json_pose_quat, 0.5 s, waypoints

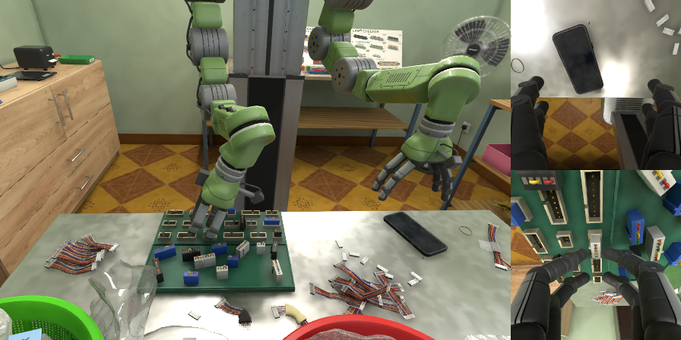R 512 -182 53, -1 -40 -92, 100 -2 0, 18, tips 18 -17 147, 18 17 147, -18 17 147, -18 -16 146. L 467 302 117, 0 0 -100, 0 -100 0, 126, tips 18 74 147, 18 -74 147, -18 -74 147, -18 74 147. Base. Camera 998 -104 490, -85 6 -51, 5 100 4
{"right": {"position": [0.512, -0.182, 0.053], "rotation": [0.142, 0.699, 0.686, -0.147], "gripper": 0.018, "thumb": [0.018, -0.017, 0.147], "index": [0.018, 0.017, 0.147], "middle": [-0.018, 0.017, 0.147], "ring": [-0.018, -0.016, 0.146]}, "left": {"position": [0.467, 0.302, 0.117], "rotation": [0.000, 1.000, 0.000, -0.001], "gripper": 0.126, "thumb": [0.018, 0.074, 0.147], "index": [0.018, -0.074, 0.147], "middle": [-0.018, -0.074, 0.147], "ring": [-0.018, 0.074, 0.147]}, "base": [0.000, 0.000, 0.000]}

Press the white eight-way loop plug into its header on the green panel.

{"right": {"position": [0.589, -0.178, 0.069], "rotation": [0.165, 0.603, 0.771, -0.126], "thumb": [0.018, -0.018, 0.147]}}
